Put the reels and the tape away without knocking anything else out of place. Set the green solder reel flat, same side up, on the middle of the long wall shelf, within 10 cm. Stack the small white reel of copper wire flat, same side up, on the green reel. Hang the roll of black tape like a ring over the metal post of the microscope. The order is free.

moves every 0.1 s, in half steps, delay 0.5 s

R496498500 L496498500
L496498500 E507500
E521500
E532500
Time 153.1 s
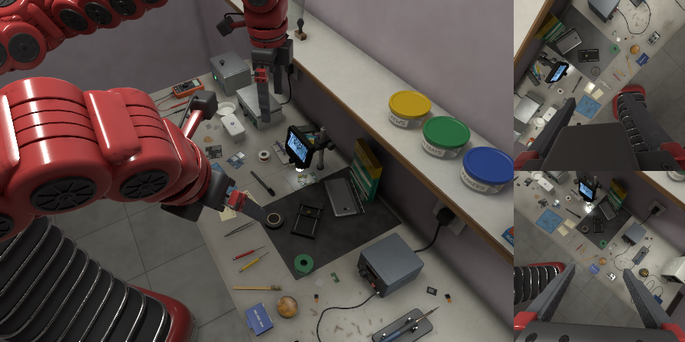C549 R488604329521590537588499452080e428557289 L504617398500600500467500405080e458554414

E529500
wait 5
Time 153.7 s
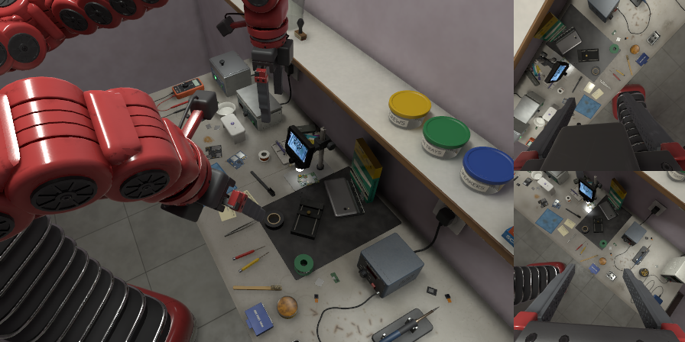C549 R488604329521591537588499452080e428557289 L505617398500600500468500405080e458554413

hold
hold
hold
hold
hold
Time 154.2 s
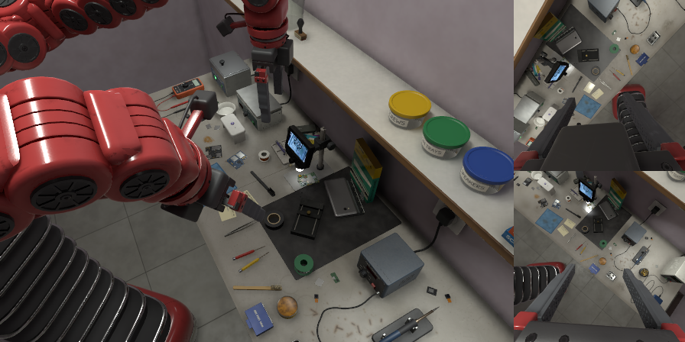C549 R488604329521591537588499452080e428557289 L504617398500600500468500405080e458554413

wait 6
L503498495490500498500
L513498491481502495500
L525502492469502492500e513524538
L533508494461502490500
L536520503455500489500
L536534511456498487500
Re505498497 L532562527456496485500e493596568
R497498497 L526586535461492484500e482614562
L516606541467488483500e470626552
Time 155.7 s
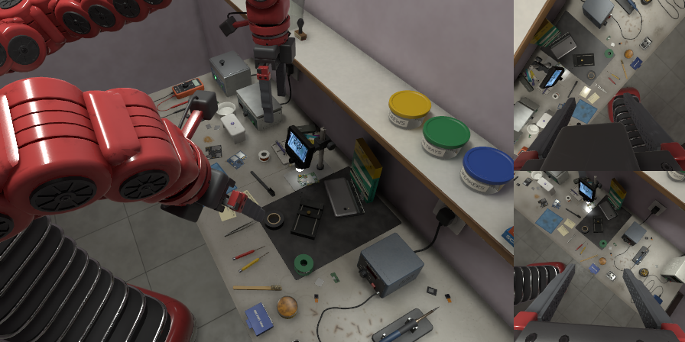C549 R487604329521590537588499452080e428558289 L508618397502599487467489406080e459558420

L507618537477486486500
L500626533485484486500
L493628527493482488500
L486630521499482489500
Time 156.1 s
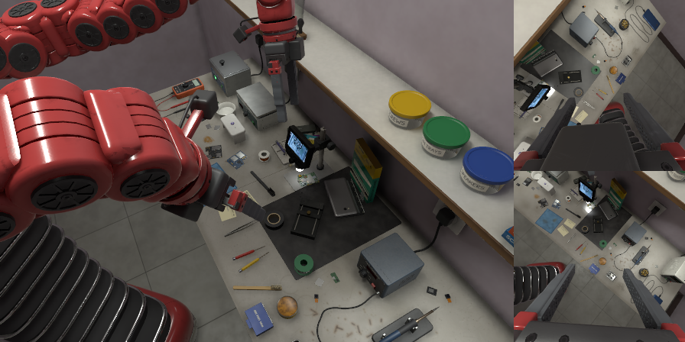C549 R488604329521590537588499452080e428558289 L514626400510592462466467412080e458574432

L485630517502482490500
L481632512507482489500
L478632507509480488500
L473632501514480487500
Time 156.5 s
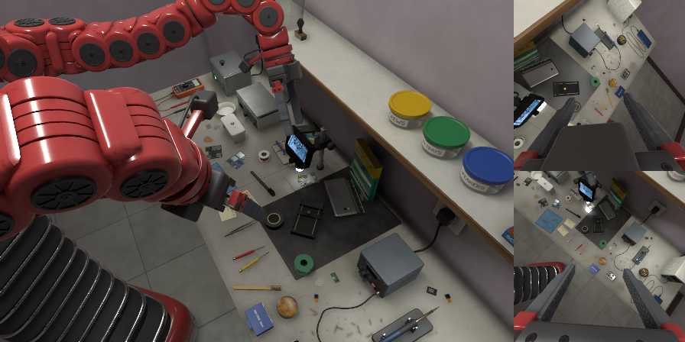C549 R488604329521591537588499452080e428557289 L516647407520584450470457415080e452597435

L472632497518478486500
L469630490520476484500
L466624487525472482500
L464608487529472476500
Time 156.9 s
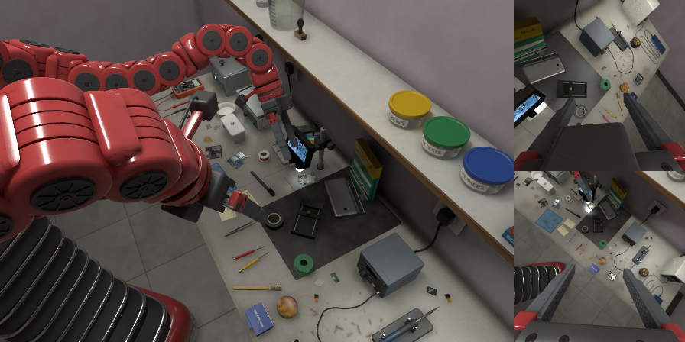C549 R488604329521591537588499452080e428557289 L514671410531583453476459412080e444618425

L462590486529472474500e410572381
L459566490530474472500e412556389
L459546490527476474500
L463528493524480477500
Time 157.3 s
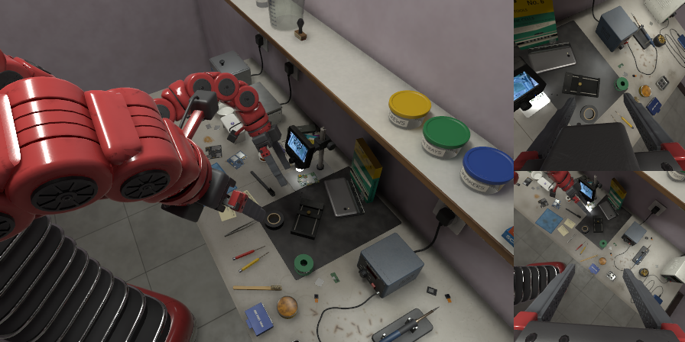C549 R488604329521591537588499452080e428557289 L509695409543584466486469406080e433637408

L466514496521484481500
L473504499517488484500
L478500497511492488500
L488498499508494492500
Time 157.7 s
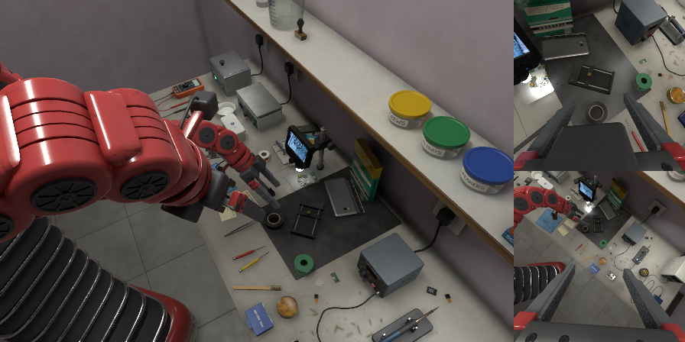C549 R488604328521591537588499452080e428557289 L502711407559580488498486401080e417648389

hold
hold
hold
hold
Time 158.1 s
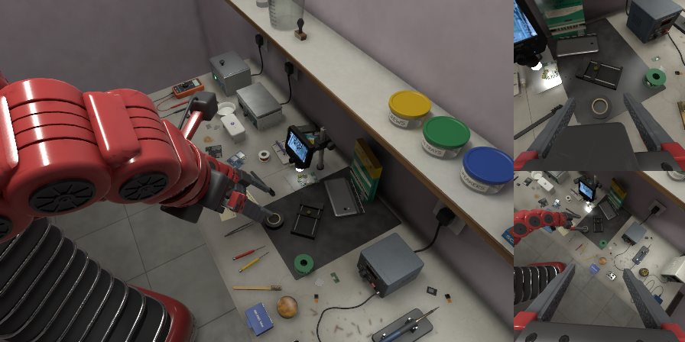C549 R488604328521590537588499452080e428557289 L497714406568573503506498400080e407652380

hold
L498496500
L498494501
hold
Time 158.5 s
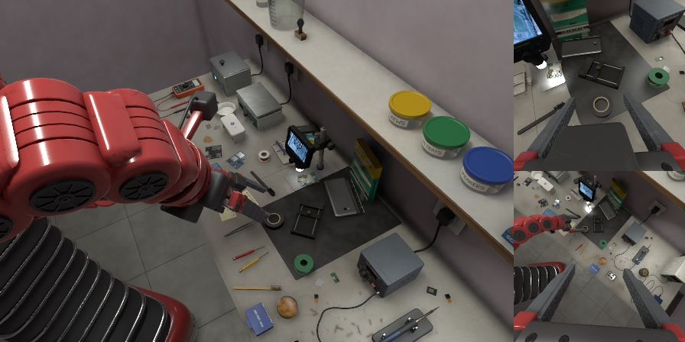C549 R488604328521590537588499452080e428557289 L496714406569572506508501400080e406652378

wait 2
L498498500
R498506501e502508500 L498508500e504510501
R496522501e502524500 L498524500e504526501
R496542499e502544500 L498542500e503542503
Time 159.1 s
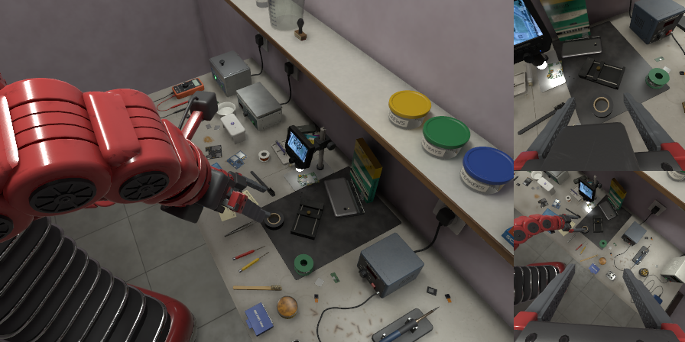C549 R488604328521590537588499452080e428557289 L496714406569572506508500400080e406652378

R498556500e500554500 L498554500e502552507
R498554500e502552500 L498552500e503550505
R498548501e502548500 L498548501e503548505
R495542503e502544500 L498542501e503544503
R495540503e502542500 L498540501e503544503
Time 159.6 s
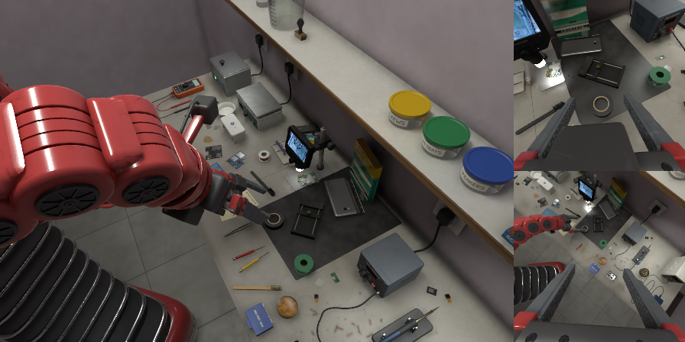C549 R487608328521590537588499452080e428561289 L496718406569572506508500400080e406655378

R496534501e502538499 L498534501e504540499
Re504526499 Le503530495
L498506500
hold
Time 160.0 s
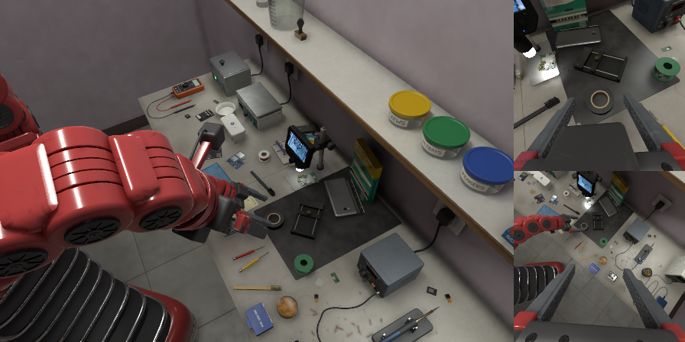C549 R488617328521590537588499452080e428570289 L496727406570572506508500400080e406664379

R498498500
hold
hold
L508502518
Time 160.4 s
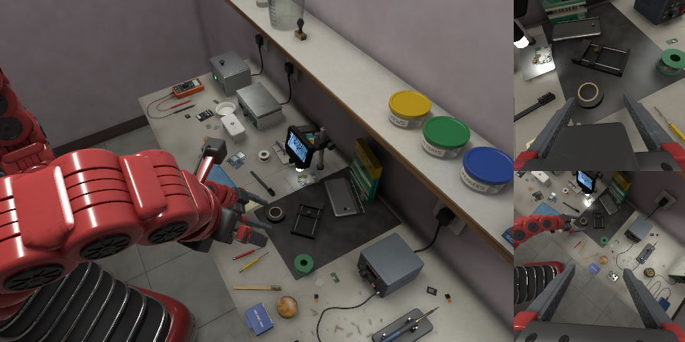C549 R487622328521590537588499452080e428575289 L496732406569572506508500400080e406670378

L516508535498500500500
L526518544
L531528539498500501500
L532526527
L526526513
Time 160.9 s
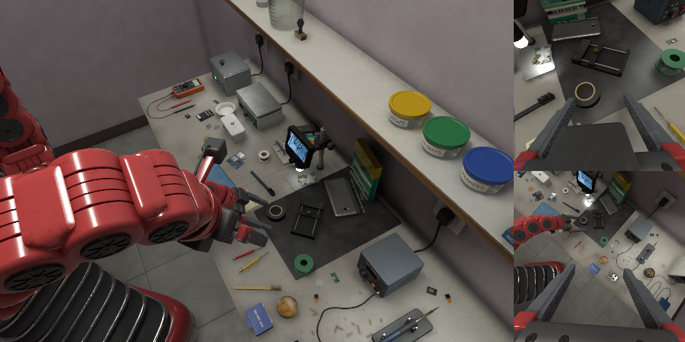C549 R487622328521590537588499452080e428575289 L496732407569572506508500400080e406670379

L513516505
hold
hold
L498496500
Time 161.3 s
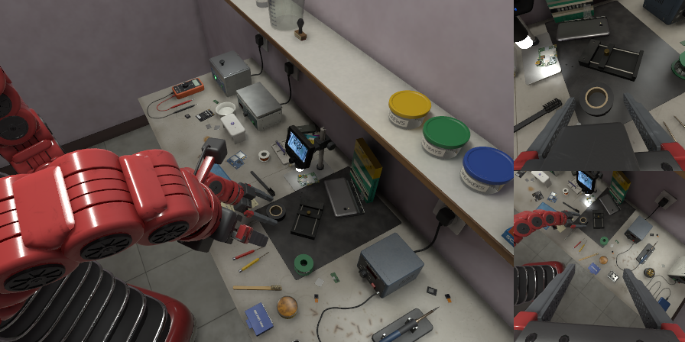C549 R488622329521590537588499452080e428575289 L502736413569572505508499400080e411672388

hold
hold
hold
L498498500500500500474
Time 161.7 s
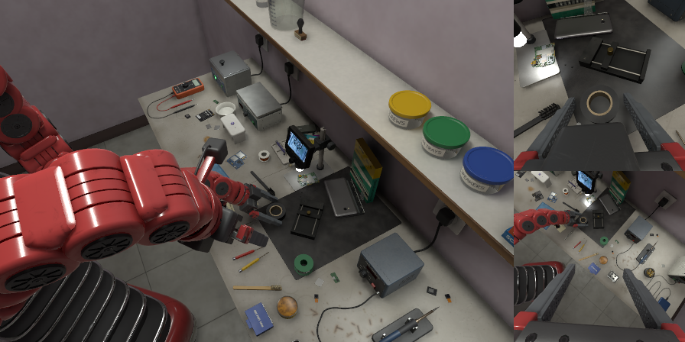C549 R488622328521590537588499452080e428575289 L504738414569572505508499400080e413673390

L500498500
hold
hold
hold
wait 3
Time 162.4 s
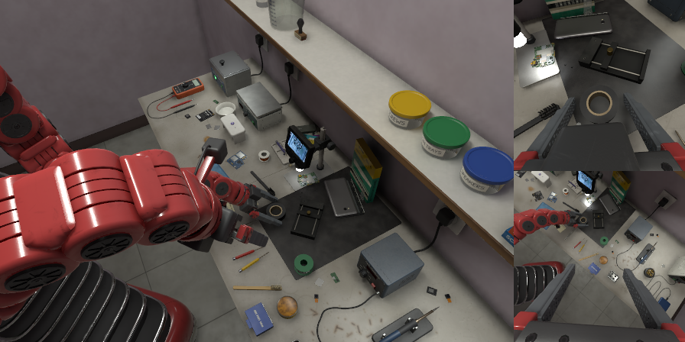C549 R488622328521590537588499452080e428575289 L504738414569572505508499400067e413673390

L498474501500500500490
L497448503
L497416514500498500500
L496402524500496500500
L497390545502492500500e521452489
L498388559501490502500
L499392570500488502500
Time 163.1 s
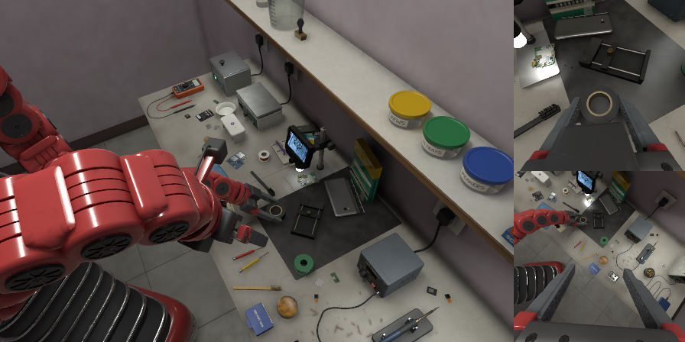C549 R488622328521591537588499452080e428575289 L504736414569572505508499400061e413671389

L505396571499488504500
L516394574500486502500
L528396571500486502500
L536398569500486500500
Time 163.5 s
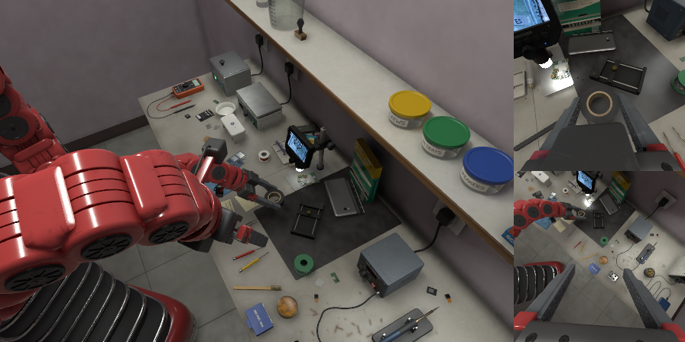C549 R487622328521590537588499452080e428575289 L503719419569572508511500401061e415664387

L547400567500488500500
L560410567502488499500
L572422566501488496500
L588446561501490496500
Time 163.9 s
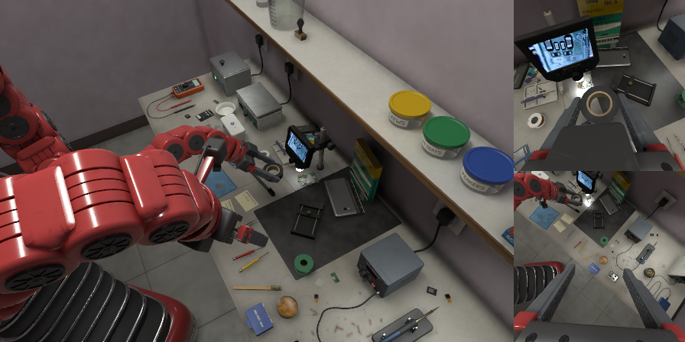C549 R488622328521590537588499452080e428575289 L505701431567574512519500402061e423655392

L597468555501492496500
L597488549501492496500
L591500539
L577510530501496496500
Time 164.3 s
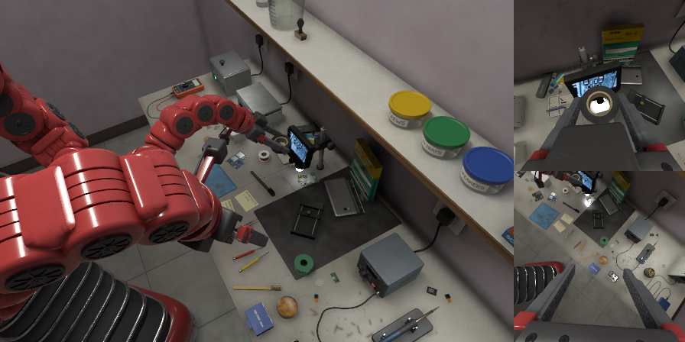C549 R488622328521590537588499452080e428575289 L514685443565574518527500404061e434646402

L563512522
L547510518
L534504511
L517500506
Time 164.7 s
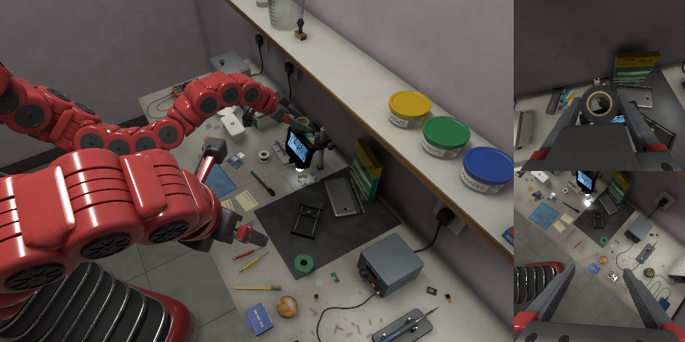C549 R488622329521590537588499452080e428575289 L532680453565573523532500405061e445639417

hold
hold
hold
L499498498
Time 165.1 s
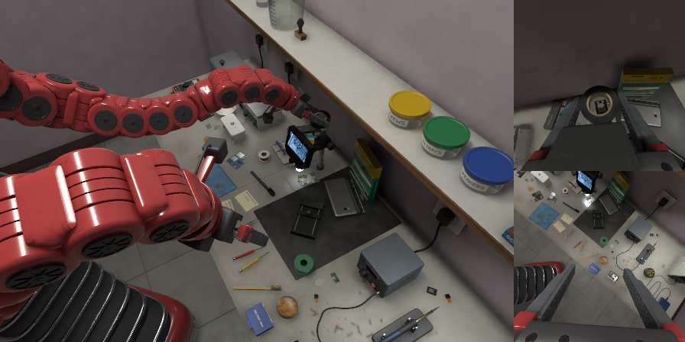C549 R488622329521590537588499452080e428575289 L543682458565572524534501406061e451633427

hold
L499504498
L497516497
L495532497e501500511
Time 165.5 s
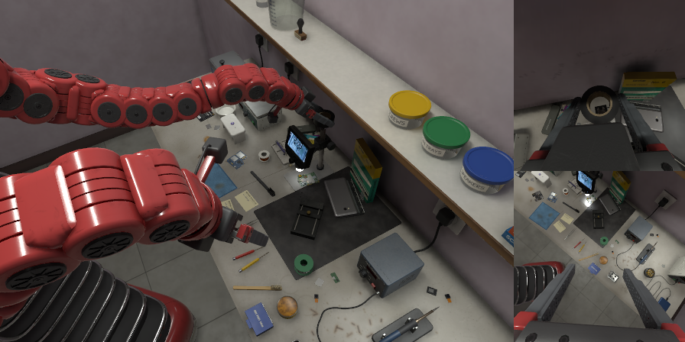C549 R488622329521591537588499452080e428575289 L545682459566572524534500406061e452632428

L494544499e503506511
L496546501
L494550499
L497546497
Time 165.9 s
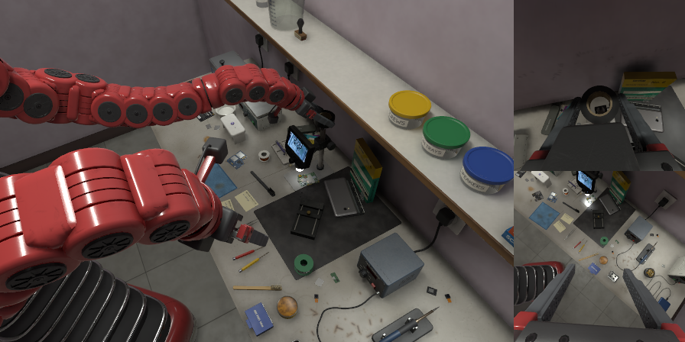C549 R488622329521591537588499452080e428575289 L545684459566572524534500406061e452632428

L494542499
L495534497
L496520501
L497512497
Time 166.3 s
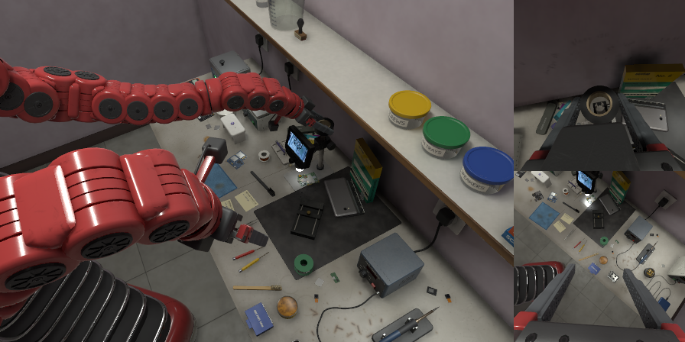C549 R488622329521591537588499452080e428575289 L545691458566572524534500406061e452633429

hold
L498496500500500500500
hold
hold
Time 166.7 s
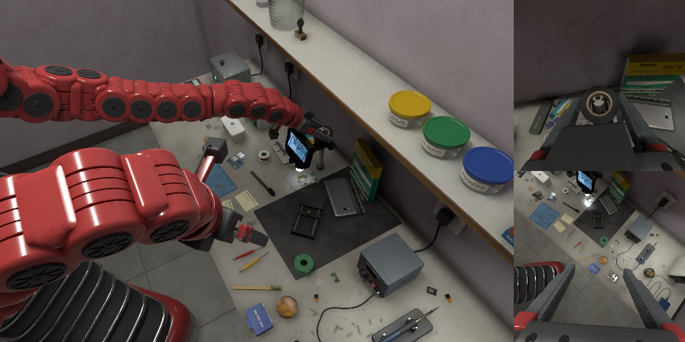C549 R488622329521591537588499452080e428575289 L545699459566572524534500406061e453635430

hold
hold
hold
L493496496
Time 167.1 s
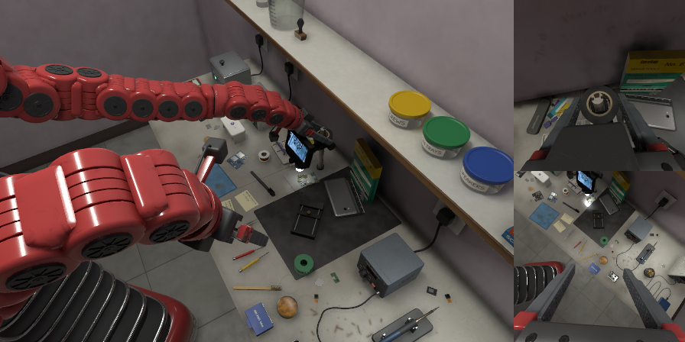C549 R488622329521591537588499452080e428575289 L545701458566572524534500406061e454634431

hold
hold
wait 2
L496494499500500500520
hold
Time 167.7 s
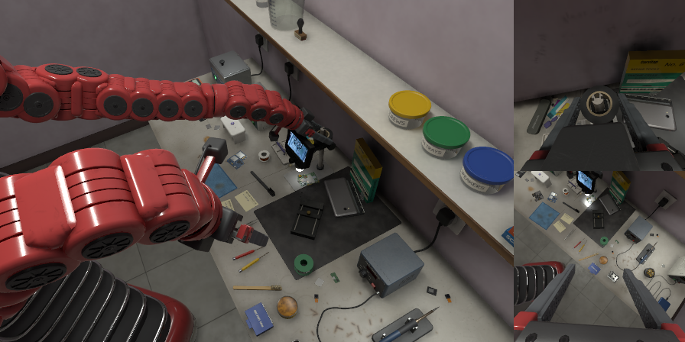C549 R488622329521591537588499452080e428575289 L545701458565572524534500406061e453635430

hold
L497496497
hold
hold
hold
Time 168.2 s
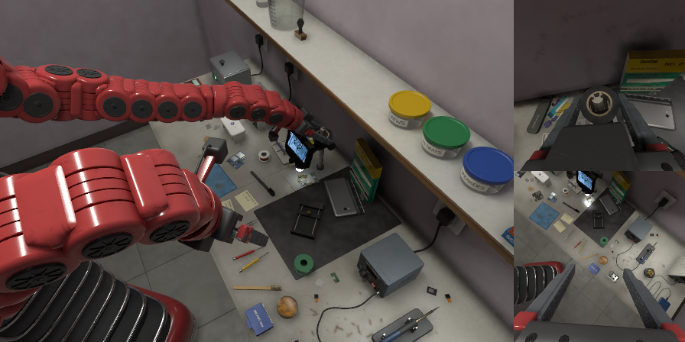C549 R488622329521591537588499452080e428575289 L545700458565572524534500406072e453635430

hold
L485474494
L472450487
L458426471500504502500e454516451
L449412456500506502500
L445422431499508506500
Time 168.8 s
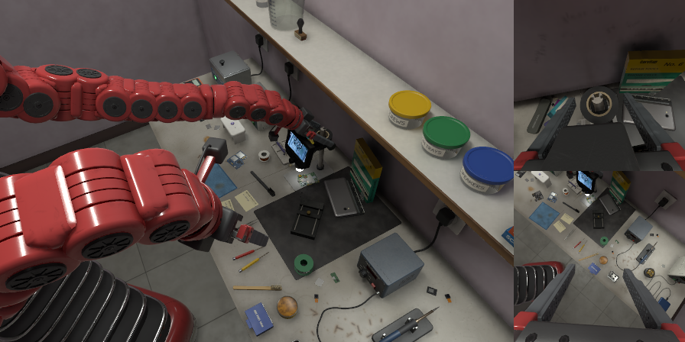C549 R488622329521591537588499452080e428575289 L545700458565572524534500406080e453635430

L443444405496510509500
L445472381497514514500
R498498500 L449490374497516514500
L454514369497518512500
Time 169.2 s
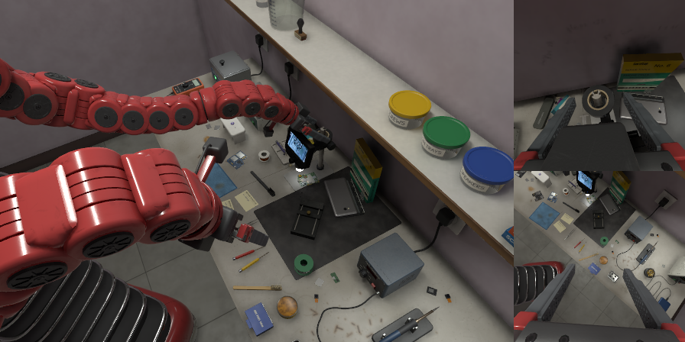C549 R488622329521591537588499452080e428575289 L539690454566572522532501405080e446639423

L460536372499518512500
L467556378500520510500
L472572382500522506500
L474582388500524502500
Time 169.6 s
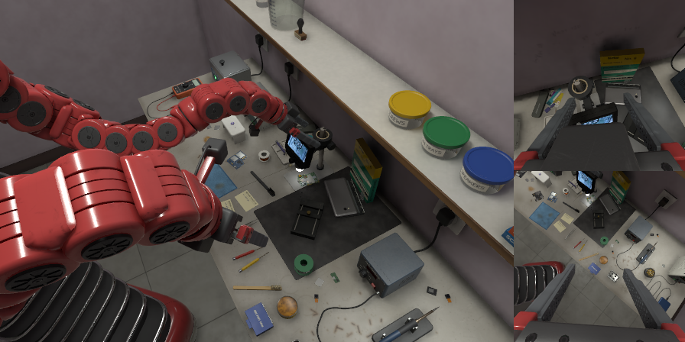C549 R488622329521591537588499452080e428575289 L530682436563576516524500403080e442638404

R498498501 L477584393500524500500
L479584396499524498500
L477584395499524496500
L478580398500524492500
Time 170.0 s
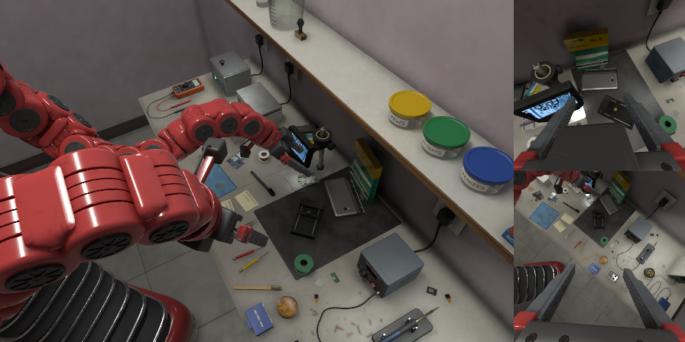C549 R488622328521590537588499452080e428575289 L524691415560580508513500401080e437642389

L476582397498524491500e464540470
R496498499 L479578404498520491500e470538478
L481572413498518491500e477536486
L482564423
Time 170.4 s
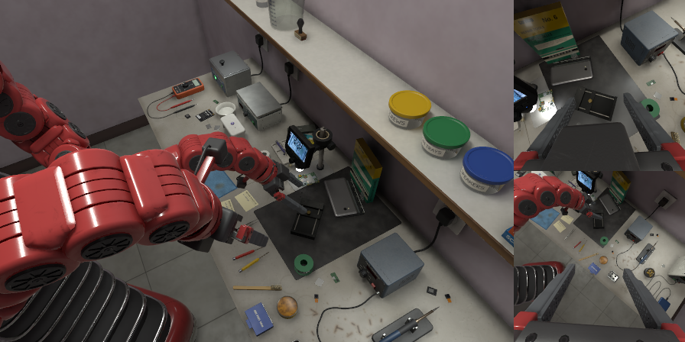C549 R488622329521591537588499452080e428575289 L521706396561579499498500400080e431650381

L485554438499508498500
L487540453
L490528467
L493516478
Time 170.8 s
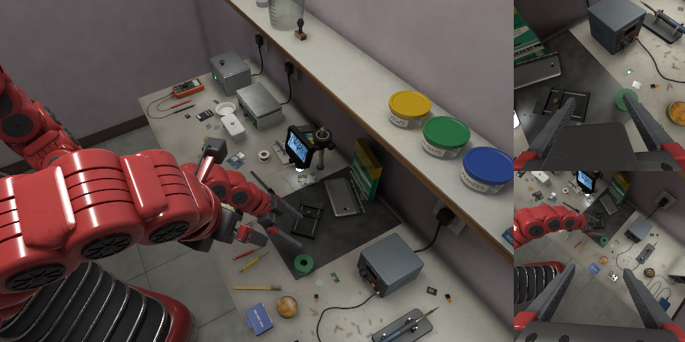C549 R487622328521590537588499452080e428575289 L517721378564576490485500401080e425657377

hold
hold
hold
hold
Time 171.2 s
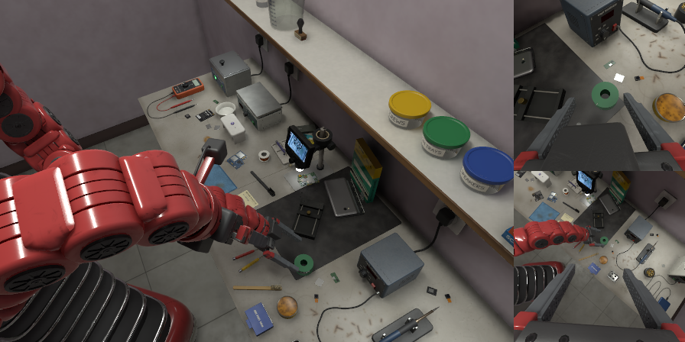C549 R487622328521590537588499452080e428576289 L515730369565575488482500402080e423661376

hold
L499496504
hold
L499498504
hold
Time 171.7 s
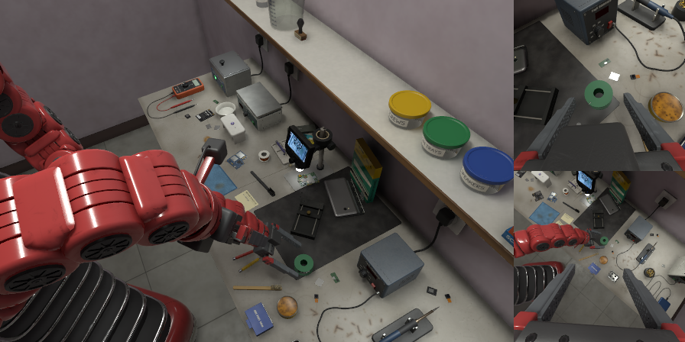C549 R487622328521590537588499452080e428576289 L515731367565575488481500402080e423662376

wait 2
L509506498500500500496
L518518494
L527528492
L529532491
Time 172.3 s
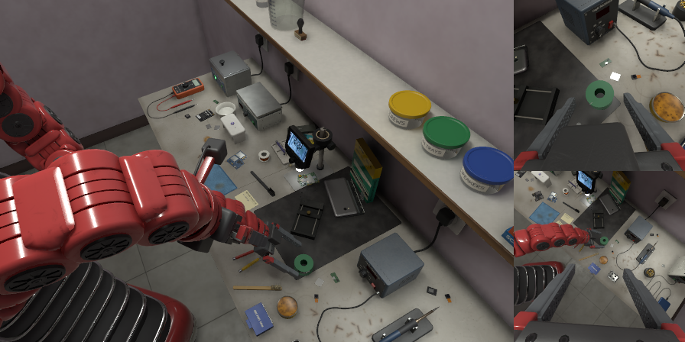C549 R487622328521590537588499452080e428576289 L515731368565575488481500402080e424662376

L526528496
L519518499
L509508498
L504498499
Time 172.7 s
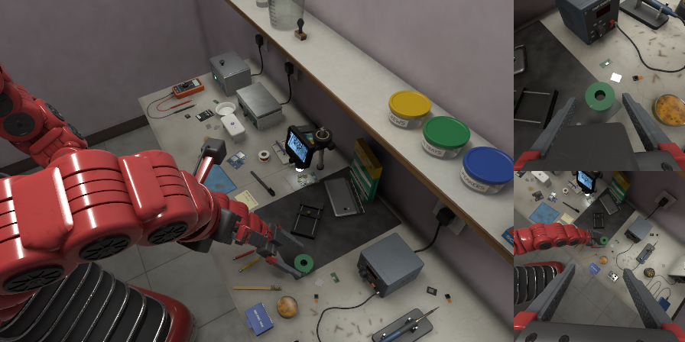C549 R487622328521590537588499452080e428576289 L518734367564576488481500402076e428662380

hold
hold
hold
hold
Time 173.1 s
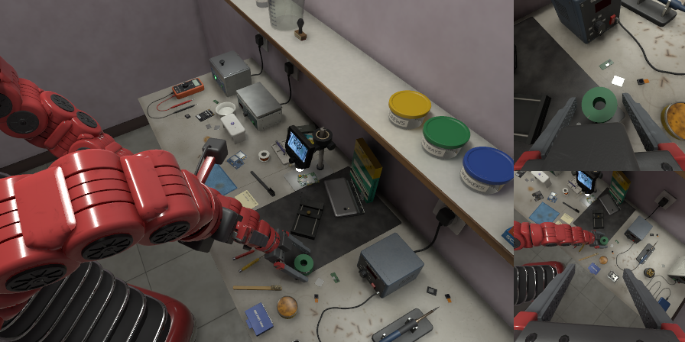C549 R488622328521590537588499452080e428576289 L523738366565575488482500402076e435662385

L498496501500500500470
hold
L498498501
hold
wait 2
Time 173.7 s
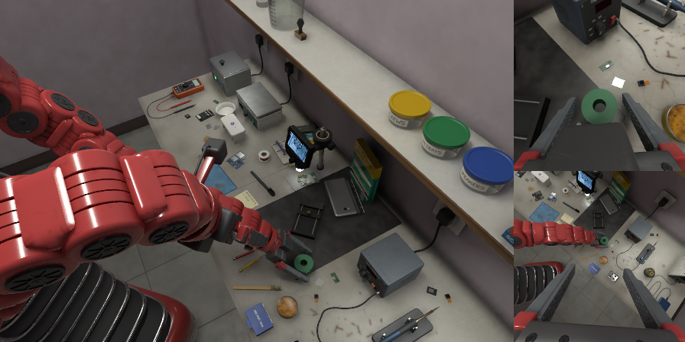C549 R487622328521590537588499452080e428576289 L523738366564575488481500402076e436662385

hold
L498496500500500500492
hold
hold
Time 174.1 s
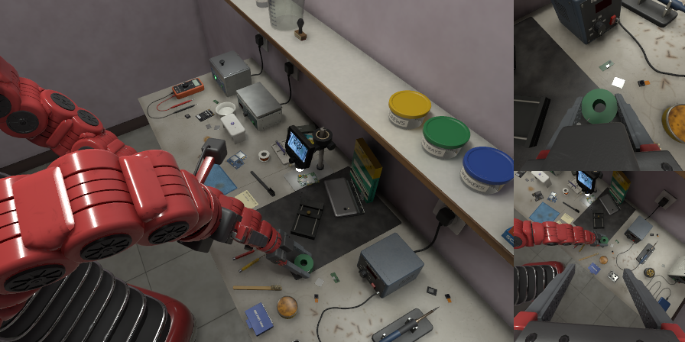C549 R487622328521590537588499452080e428576289 L523739366564576488482500402052e436662385

hold
hold
hold
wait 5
L496496499
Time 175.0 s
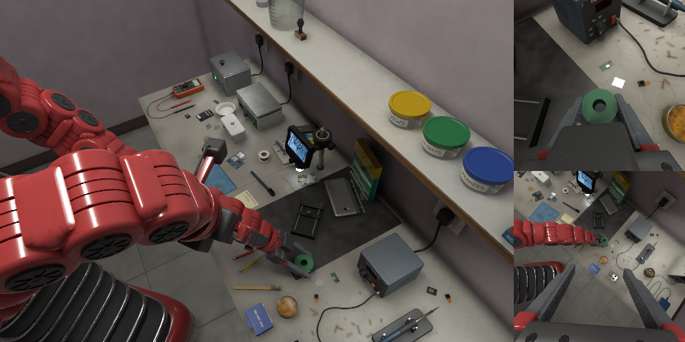C549 R488622328521590537588499452080e428576289 L523739366564576488482500402051e436662385

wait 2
L496470501500500498490
L500440502
L506406508500498500500
L519382513
L529374517501496502500
L540372522501496504500e538430497
L549372527501494504500e554422514
L552372532501494504500e556420524
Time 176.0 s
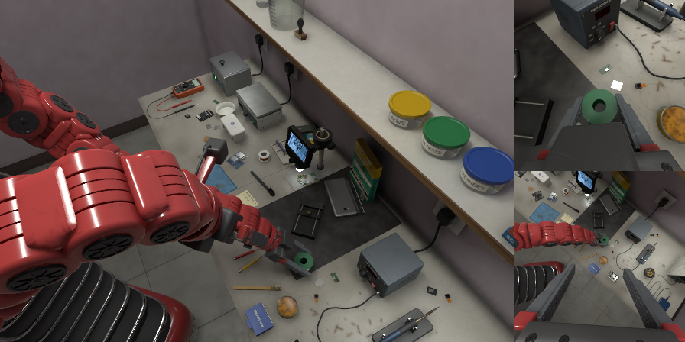C549 R488622328521591537588499452080e428576289 L523730366565575488482500402051e432660382

L547370535501494504500e555428520
L539372541501492504500
L534370544501492504500
L529372550501490502500
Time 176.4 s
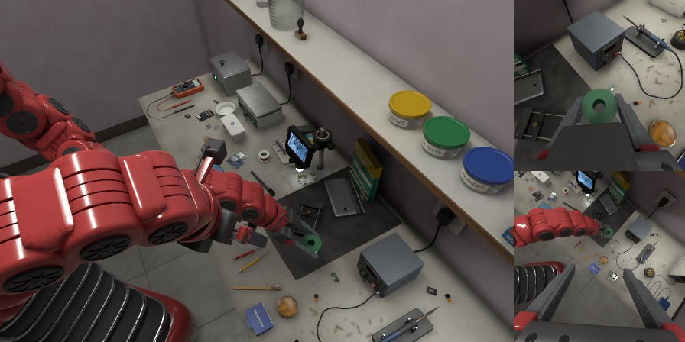C549 R487622328521590537588499452080e428576289 L529709370563577490484500401051e436648379

L522374559500490502500
L516376566500488500500
L507380570500488500500
L504380573500486500500
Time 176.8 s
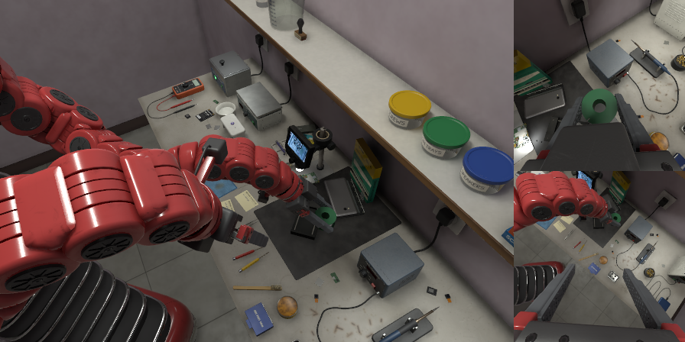C549 R488622328521590537588499452080e428576289 L537687377561579493489500401051e445636383

L500382581500484498500
L498388582500482498500
L497386586501480496500e519432548
L497388588501480496500e522432553
